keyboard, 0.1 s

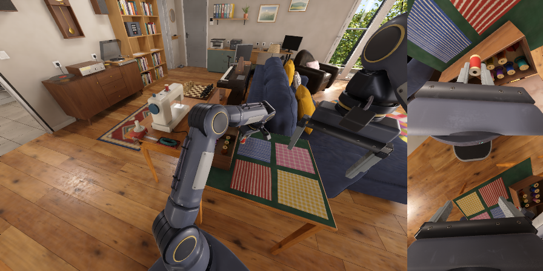R 274 249 212, 0 100 0, -72 0 69, 110. L 224 505 571, -13 94 31, -92 0 -40, 25. Base. Head 44 40. Camera 686, 0 65 76, 100 0 0

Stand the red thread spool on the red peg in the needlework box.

L> a8 r2 s4 e3 x5
